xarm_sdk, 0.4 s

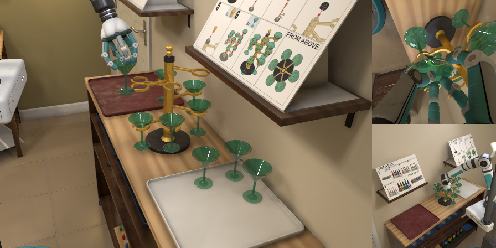R 506 177 1156, 32 -38 -87, 56 -66 50, 13, tips 0 -6 146, 43 -15 147, 11 15 147, -11 15 147, -48 -14 147. Base. Camera 417 -1045 1587, 21 85 -49, 97 -23 4
arm.set_servo_cartesian([506.1, 177.3, 1156.2, 150.3, -0.1, 40.3])
arm.set_gripper_position(71)
arm.move_thumb(0.0, -6.4, 145.8)
arm.move_index(42.9, -14.5, 147.1)
arm.move_middle(10.7, 15.4, 147.0)
arm.move_ring(-10.9, 15.0, 146.9)
arm.move_little(-48.0, -14.3, 147.2)
base.move(0.0, 0.0, 0.0)

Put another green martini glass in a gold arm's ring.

arm.set_servo_cartesian([533.2, 164.7, 1155.4, 150.1, 0.4, 39.8])
arm.set_gripper_position(72)
arm.move_thumb(0.0, -6.3, 145.8)
arm.move_index(38.1, -13.4, 146.2)
arm.move_middle(11.3, 16.0, 147.5)
arm.move_ring(-11.5, 15.6, 147.4)
arm.move_little(-44.1, -13.9, 146.7)
base.move(0.2, -0.1, 0.0)
